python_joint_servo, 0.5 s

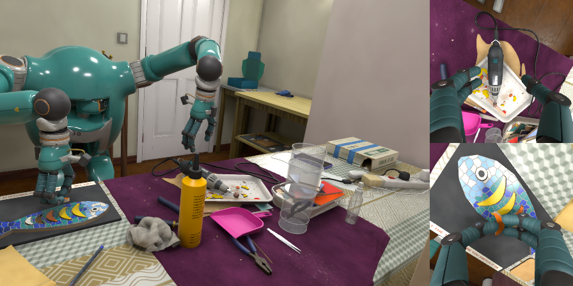R joints 100 50 -50 78 76 -102 86, 617 -177 46, 2 0 -100, 76 -65 2, 5, tips 0 -13 130, 12 9 130, -12 9 131. L joints 143 56 -116 69 -55 91 142, 590 227 145, -18 8 -98, -33 93 13, 69, tips 0 44 145, 12 -43 147, -12 -42 147. Torso joints 334. Base. Camera 1338 -272 450, -76 57 -32, 57 82 11
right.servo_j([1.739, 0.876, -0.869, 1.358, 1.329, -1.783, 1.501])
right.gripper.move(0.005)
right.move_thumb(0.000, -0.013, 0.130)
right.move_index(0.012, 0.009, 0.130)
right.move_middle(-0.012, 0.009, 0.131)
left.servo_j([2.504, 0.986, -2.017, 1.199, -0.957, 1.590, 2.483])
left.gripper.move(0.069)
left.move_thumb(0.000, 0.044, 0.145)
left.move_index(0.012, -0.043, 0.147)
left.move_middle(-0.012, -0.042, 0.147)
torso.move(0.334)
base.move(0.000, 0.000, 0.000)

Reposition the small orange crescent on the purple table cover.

right.servo_j([1.788, 0.826, -0.940, 1.431, 1.374, -1.774, 0.753])
right.gripper.move(0.000)
right.move_thumb(0.000, -0.010, 0.128)
right.move_index(0.012, 0.006, 0.128)
right.move_middle(-0.012, 0.006, 0.129)
left.servo_j([2.502, 0.986, -2.018, 1.200, -0.957, 1.587, 2.483])
left.move_thumb(0.000, 0.043, 0.145)
left.move_middle(-0.012, -0.043, 0.147)
torso.move(0.335)
